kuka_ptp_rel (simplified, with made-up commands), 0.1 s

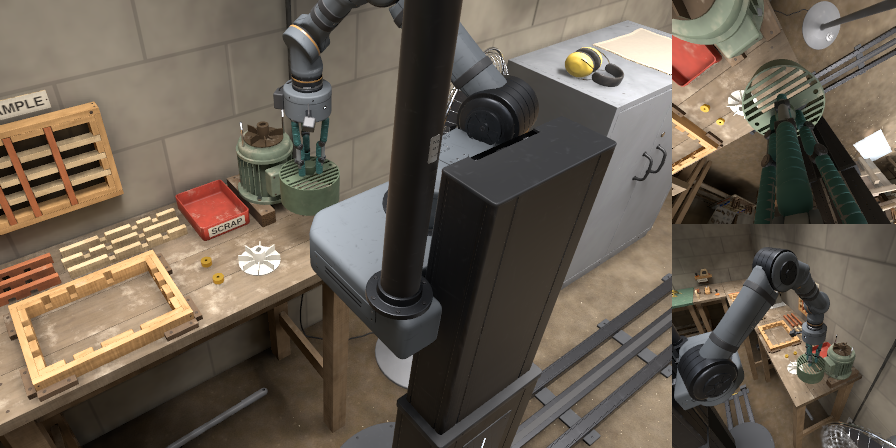R joints 82 -100 44 95 -13 48 -5, 470 -33 213, 1 0 -100, 19 -98 0, 30. Torso joints 900. Base. Camera -424 538 915, 62 -45 -64, -58 -81 1

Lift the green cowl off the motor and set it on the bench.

PTP_REL {A1 0.61, A2 -0.76, A3 3.38, A4 0.41, A5 1.17, A6 -4.46, A7 1.42}
GRIP(20.8)
